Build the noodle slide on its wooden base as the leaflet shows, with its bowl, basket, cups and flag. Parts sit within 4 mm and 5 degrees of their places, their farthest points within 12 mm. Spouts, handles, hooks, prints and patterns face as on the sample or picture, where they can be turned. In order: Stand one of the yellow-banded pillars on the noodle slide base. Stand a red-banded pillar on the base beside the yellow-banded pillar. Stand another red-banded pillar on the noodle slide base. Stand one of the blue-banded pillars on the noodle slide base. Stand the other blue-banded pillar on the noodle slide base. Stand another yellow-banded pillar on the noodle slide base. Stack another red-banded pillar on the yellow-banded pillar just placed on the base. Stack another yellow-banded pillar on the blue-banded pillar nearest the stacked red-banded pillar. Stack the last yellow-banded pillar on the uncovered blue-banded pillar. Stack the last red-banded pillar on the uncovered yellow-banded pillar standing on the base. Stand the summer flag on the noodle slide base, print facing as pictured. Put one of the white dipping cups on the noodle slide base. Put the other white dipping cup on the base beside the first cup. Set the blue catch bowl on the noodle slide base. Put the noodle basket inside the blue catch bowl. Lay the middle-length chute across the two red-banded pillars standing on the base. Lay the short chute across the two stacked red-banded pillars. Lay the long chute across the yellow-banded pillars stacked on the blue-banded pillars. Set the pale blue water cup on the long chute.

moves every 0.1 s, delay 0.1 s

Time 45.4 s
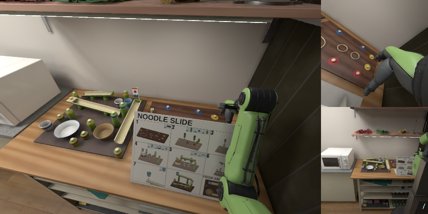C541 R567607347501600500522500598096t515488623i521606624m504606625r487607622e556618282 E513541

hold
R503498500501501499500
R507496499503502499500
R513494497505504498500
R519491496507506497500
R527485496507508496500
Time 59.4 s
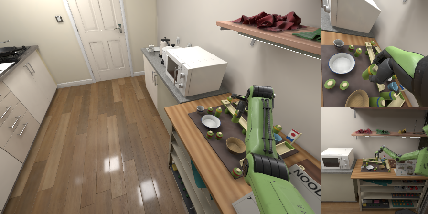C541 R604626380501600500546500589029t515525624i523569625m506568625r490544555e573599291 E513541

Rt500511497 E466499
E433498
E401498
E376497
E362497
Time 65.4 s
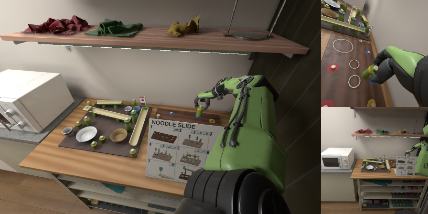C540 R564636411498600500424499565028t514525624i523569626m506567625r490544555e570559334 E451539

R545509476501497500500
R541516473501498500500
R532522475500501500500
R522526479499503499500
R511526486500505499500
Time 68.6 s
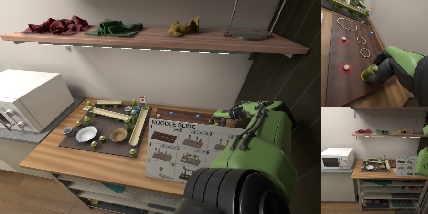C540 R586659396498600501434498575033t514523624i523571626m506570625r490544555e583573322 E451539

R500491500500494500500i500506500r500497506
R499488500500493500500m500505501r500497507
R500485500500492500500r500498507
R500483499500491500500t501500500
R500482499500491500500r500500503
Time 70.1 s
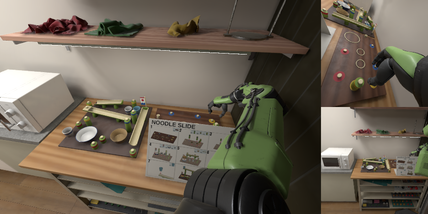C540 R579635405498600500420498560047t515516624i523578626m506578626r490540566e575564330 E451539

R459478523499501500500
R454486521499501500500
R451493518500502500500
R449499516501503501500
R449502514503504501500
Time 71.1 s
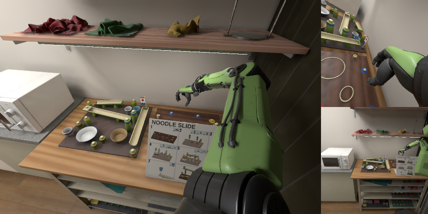C540 R531631421493599511430487570047t515516624i523578626m506578626r490540566e563551338 E451539

R473499501511509506500
R476497499511510506500
R478496497511511507500
R480493496511511507500
R483492495511512506500
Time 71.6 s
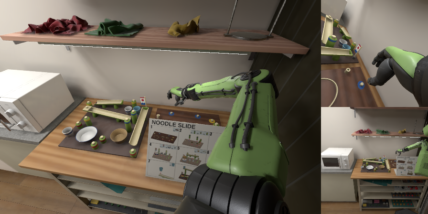C540 R515629421486592535449463577047t515516624i523578626m506578626r490540566e571556334 E451539

R484491493510513507500
R484490491508514507500
R485489490507514507500
R485489490506515507500
R485489489504516507500
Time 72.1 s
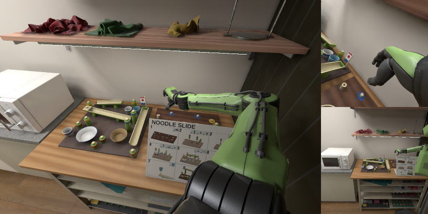C540 R508624417486585551473447580047t515516624i523578626m506578626r490540566e576569329 E451539

R485489488502516507500
R483490487499515506500
R481490486497515505500
R480491485494514505500
R479492485491513504500
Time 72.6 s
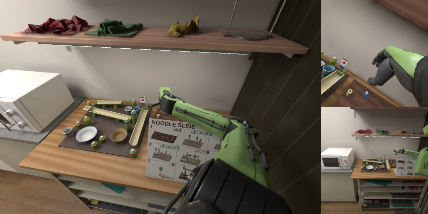C540 R499618410491584553504447585047t515516624i523578626m506578626r490540566e568596325 E451539

R476493484487511502500
R473495483485508501500
R469496483483505500500
R467496483482501499500
R464496483483496497500
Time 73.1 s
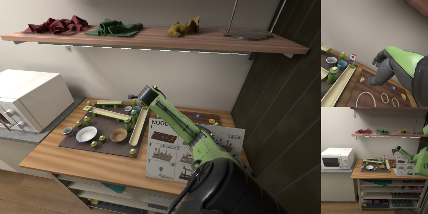C540 R484616400496596529519472594047t515516624i523578626m506578626r490540566e540613326 E451539

R462496483484492497500
R460496484486489497500
R458496485489486497500
R456496485492484498500
R455496486495483499500
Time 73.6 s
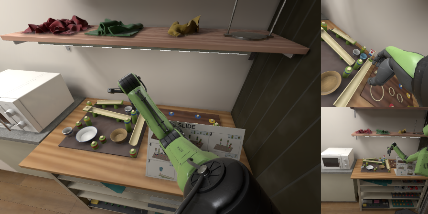C540 R460614389499600501495499600047t515516624i523578626m506578626r490540566e507612327 E451539

R454497487498482500500
R453498487499481501500
R452502487500482501500
R451508487501482501500
R452517488501483501500
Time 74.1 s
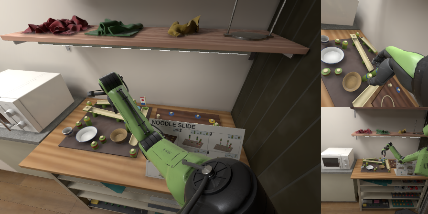C540 R434614381499600499461500592047t515516624i523578626m506578626r490540566e489610321 E451539

R455525489501484501500
R461534490501486500500
R468542491500488500500
R475547493500491500500
R481549495500493500500
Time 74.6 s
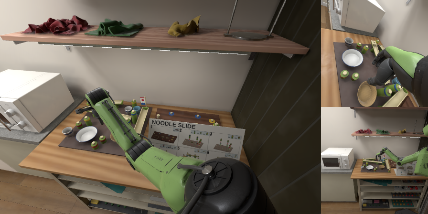C540 R416631376500600500440500580047t515516624i523578626m506578626r490540566e482612314 E451539

R487548497500495500500
R492542498
R497534499501499501500
R499526499
R500514499
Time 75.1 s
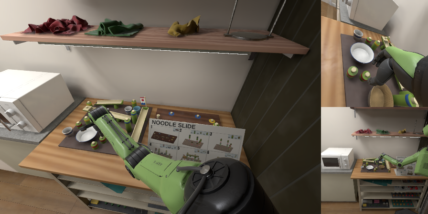C540 R411655375500600500435500576047t515516624i523578626m506578626r490540566e482616309 E451539

R500504500500500500500
R500500500
hold
R500501500
R500509500
R500517499
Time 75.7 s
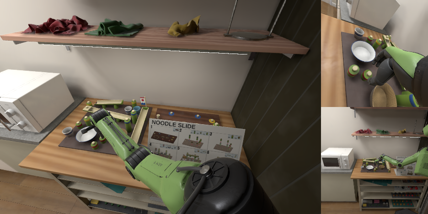C540 R410657375500600500435500576047t515516624i523578626m506578626r490540566e482616309 E451539

R500519499500499500500
R500518500
R500515500
R500511500
R500506500
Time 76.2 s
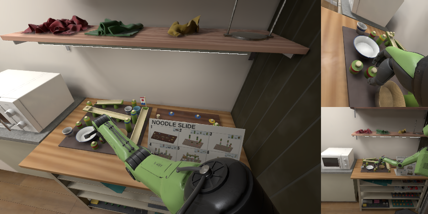C540 R411665375500600500434500575047t515516624i523578626m506578626r490540566e482617308 E451539

hold
hold
Rt500504500i500495500m501495500
Rt500512500i500487500m501488500
Rt500512500i500487500m500487500
Rt500511500i500493500m500494500
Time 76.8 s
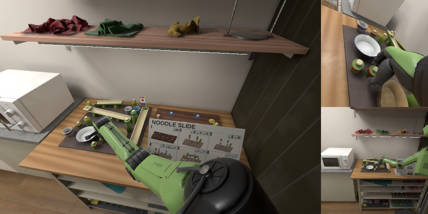C540 R410667375500600500434500575039t515519624i523573626m507573626r490540566e482617308 E451539

Rt500502499i500497499m500498499
Rt501511497i499494498m500495497r500500498
Rt502518495i499490497m499491496r500500497
Rt502521494i499490497m499491496
Rt502521494i499489497m500490497r500500497
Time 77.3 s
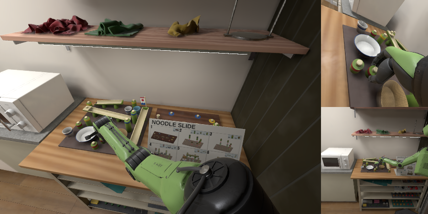C540 R411667375500600500434500575029t515524624i524567626m506567625r490540564e482617308 E451539

Rr500500497
hold
Rr500500497
hold
hold
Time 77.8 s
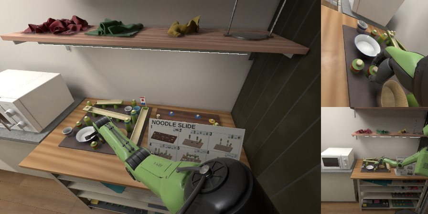C540 R411667375500600500434500575028t515524624i524567626m507567625r490540559e482617308 E451539

R500499499r500501498
R500492500
R500485500
R500477500i498488497r500501499
R502470500500501500500
R505461500500502500500
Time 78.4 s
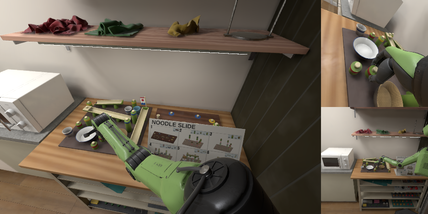C540 R411659375500600500435500576028t515524624i524567626m507567625r490542557e482617309 E451539

R507455500500503500500r500501499
R511451501500504500500
R515449502499505499500
R520450503499506500500
R525452503500508500500
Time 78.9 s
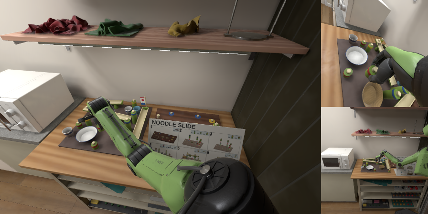C540 R417633376500600500440500580028t515524624i524567626m507567625r490543556e483614313 E451539

R532457504500510500500
R537462505499513500500
R542472507499515500500
R546481508499517499500
R548491507498518498500
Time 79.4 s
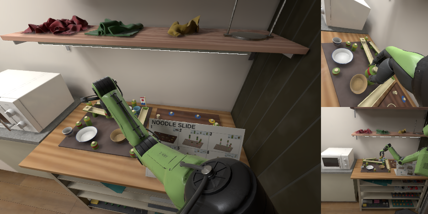C540 R436614378499600500461500592028t515524624i524567626m507567625r490543556e492612321 E451539

R547498507498519498500
R545504508500519499500
R543506509502518500500
R542507509504518501500
R540506509506517502500
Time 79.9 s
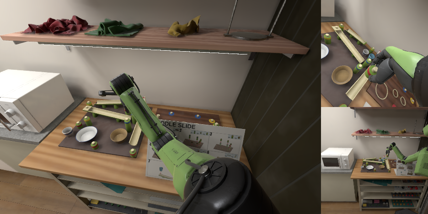C540 R461614383499600500495500600028t515524624i524567626m507567625r490543556e510614325 E451539

R537506509509514503500
R534506510512512504500
R531505510515508505500
R527504510517504505500
R523503510517500505500
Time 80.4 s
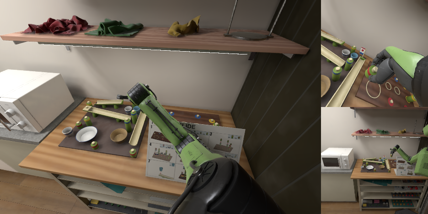C540 R478617389494598520517482597028t515524624i524567626m507567625r490543556e530616325 E451539

R520502510517497504500
R517502510516493503500
R515502510514489502500
R512502510512486500500
R510502510509485498500
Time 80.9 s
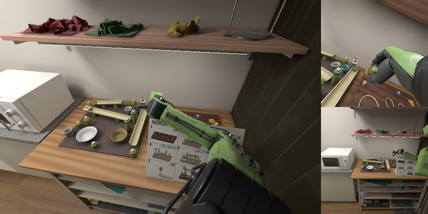C540 R489618396482586548508452588028t515524624i524567626m507567625r490543556e565602323 E451539

R508503510506484496500
R506504510504483495500
R505505510501483494500
R504506510499483492500
R503507510497483491500
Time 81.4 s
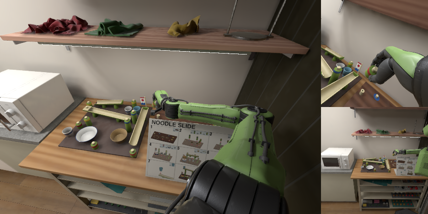C540 R492620402474584548477446581028t515524624i524567626m507567625r490543556e576573329 E451539

R503508510495484491500
R504509510494485491500
R505509510493486491500
R506509509493486490500
R508509508492486490500t503520495
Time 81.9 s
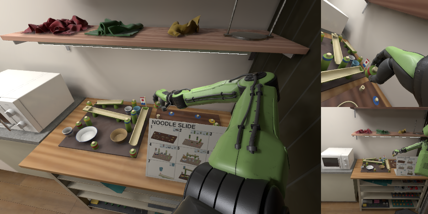C540 R495625407478592532446461574028t515524624i524567626m507567625r490543556e567551336 E451539

R510509507491487490500
R513508506491487490500
R517507504491487491500
R521506502491487492500
R525504501492487492500
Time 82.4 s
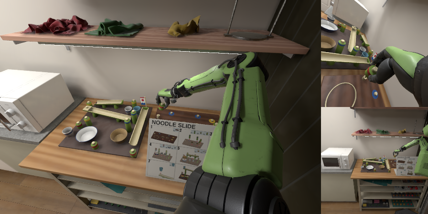C540 R503630410489599512423484562028t516524624i524567626m507567625r490543556e557544340 E451539

R529503499493487493500
R534501497493486495500
R540500494494485496500
R546500492496485497500
R549500490498485499500
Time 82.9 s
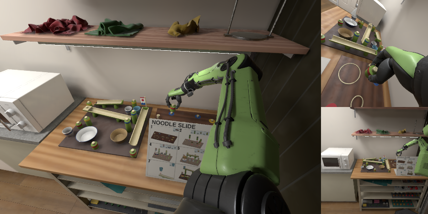C540 R522631408499600499408499540028t516524624i524567626m507567625r490543556e558548340 E451539

R551503486499486500500
R551506484500487499500
R549510481501488499500
R547514478501489500500
R544518475501490500500
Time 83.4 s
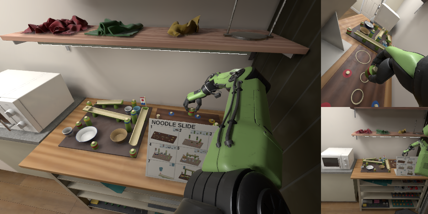C540 R550634400499600499401500515028t516524624i524567626m507567625r490543556e567557336 E451539

R541520473501491499500
R537524471500493499500
R532527470t501521494m500492497
R524530473499502500500
R515531478499506500500
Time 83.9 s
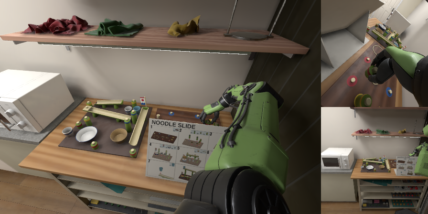C540 R571648385500600499400500504028t516524624i524567626m507567625r490543556e576565329 E451539

R507527486500508499500
R502521493501507499500
R499512498501504499500
hold
hold
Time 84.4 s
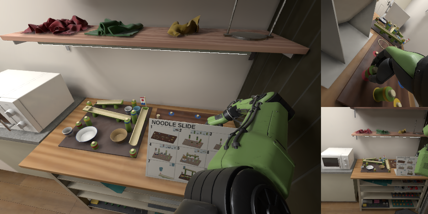C540 R574659380500600500401500514028t515524624i524567626m507567625r490543556e580568326 E451539

R500499500
R500499500500501500500
R500501500500502501500
R500502500500503501500
R499502501500504500500
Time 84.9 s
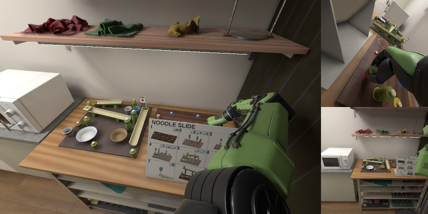C540 R574659380500600500401500517028t515524624i524567626m507567625r490543556e581569325 E451539

R499502501499504500500
R499504500500504500500
R500506500500505500500
R500507500500506500500
R500507500500506500500
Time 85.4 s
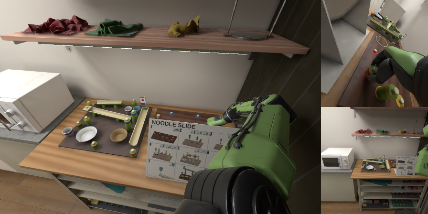C540 R574662380500600499403500526028t515524624i524567626m507567625r490543556e582570324 E451539

R500507500500506500500
R500508500500507500500
R500509499500507500500
R500509499500506500500
R500507500500504500500
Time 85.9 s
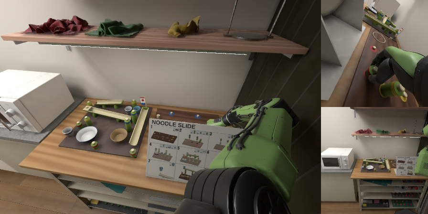C540 R574666381500600499407500538028t515524624i524567626m507567625r490543556e583572323 E451539

R500504500
hold
hold
R501502500500499500500t502511498i498494499m500496499
R500500500500497500500t500501500i500500501m500500501
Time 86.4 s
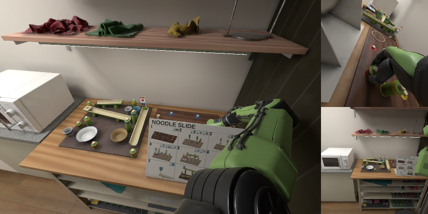C540 R574666381499600499408500539028t515524624i524566626m507567625r490543556e583572323 E451539

R500500500t500498500i500501500m500501500
Rt499497500i500503500m500503500
R500497499500497500500t499497499i500504499m500504499
R500494499500494500500t500493500i500510499m500509500r500499502
R500491500500493500500t500495500m499508500r500499505
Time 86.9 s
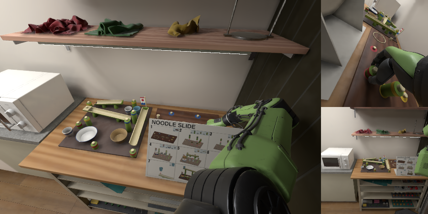C540 R573664380499600499405500532039t515519624i524572625m507572625r490543556e582571323 E451539

R500488500500491500500r500499505
R500485500500488500500i499502500r500499505
R500482500500486500500r500499505
R499483500500487500500r500499505
R499486499500489500500
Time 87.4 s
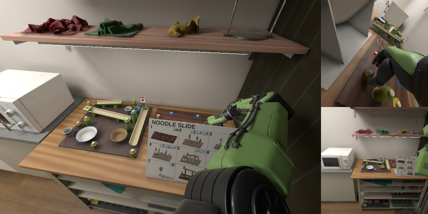C540 R574656381500600499401500511048t515515624i524578625m506578625r490541564e579567327 E451539

R500492499500494500500
hold
hold
hold
R491496501500495500500
R482493502499490499500
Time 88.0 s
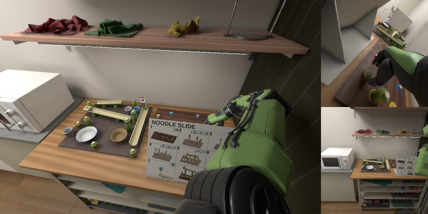C540 R573654381500600499400500505048t515515624i523578625m506578625r490541566e578566328 E451539

R472492502499486499500
R464493502500483500500
R456496501501482500500
R450499498501483500500
R447501497500485499500
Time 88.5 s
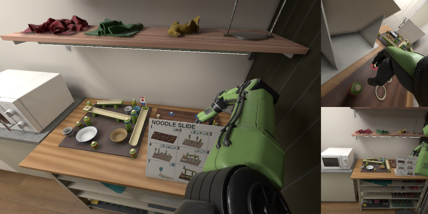C540 R554651381501600499403500475048t515515624i523578625m506578625r490541566e567559336 E451539

R446501496501487497500
R445500497501489496500
R445499498501492494500
R445498499501495492500
R445495500503497492500
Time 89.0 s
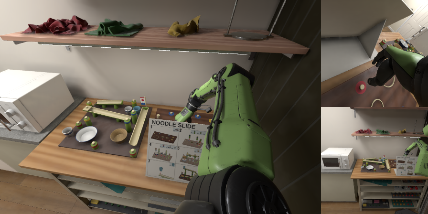C540 R525651380510600501411509456048t515515624i523578625m506578625r490541566e547550344 E451539

R446490501504502495500
R449485501505507498500
R457481502507511503500
R464479502507514507500
R471479502507515510500
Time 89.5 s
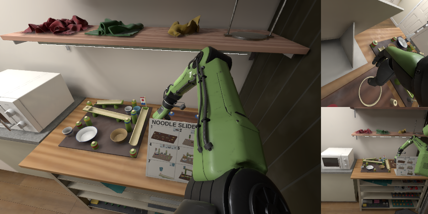C540 R500645380516598508408518464048t515515624i523578625m506578625r490541566e537541345 E451539

R476481503507515511500
R480482503506514511500
R483483502506514511500
R485484502506514512500
R487484502506513512500
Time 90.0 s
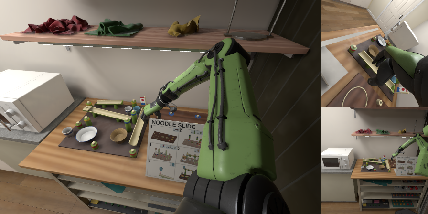C540 R486635382500598518400502492048t515515624i523578625m506578625r490541566e546536342 E451539

R489485502507512512500
R491486501507512512500
R493487501507513512500
R494488501507513511500
R496488502506513511500
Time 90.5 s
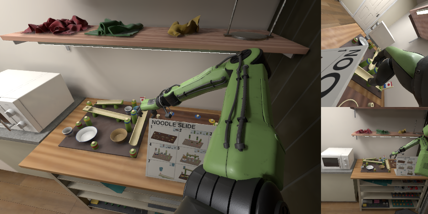C540 R479626384483593533405476518048t515515624i523578625m506578625r490541566e563545337 E451539

R497488502506513511500
R498488503506513511500
R499488503506514511500
R500489503505515511500
R500490503504515510500
